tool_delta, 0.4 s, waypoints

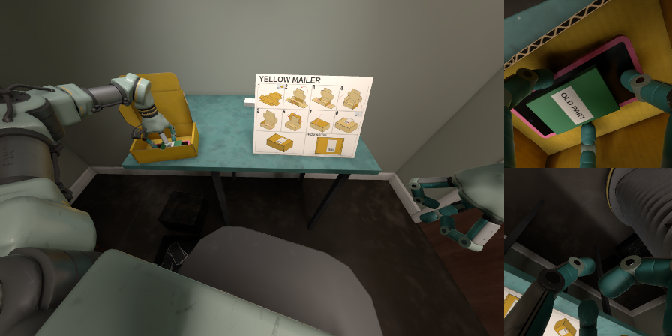R 363 329 151, -13 99 6, -97 -11 -23, 9, tips 0 0 147, 16 10 109, -16 10 108. L -367 478 544, 0 100 0, -99 0 -16, 76, tips 0 45 146, 40 -23 147, -40 -23 147. Base. Head 17 49. Camera 504, 0 75 66, 100 0 0

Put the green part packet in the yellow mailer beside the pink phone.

R500500500500500500501t500499500i499500501m500500500 L509496447500500500498t500499500i498501500m500500500 B500500500
